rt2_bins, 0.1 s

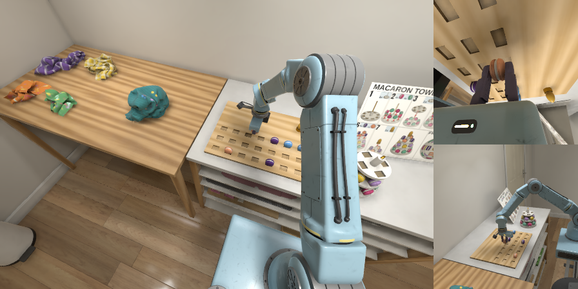R 580 228 75, 0 -1 -100, 100 -4 0, 24. Base. Camera 8 209 712, 54 20 -82, 34 -94 0

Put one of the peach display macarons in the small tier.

0 123 107 137 128 128 115 191 128 128 128
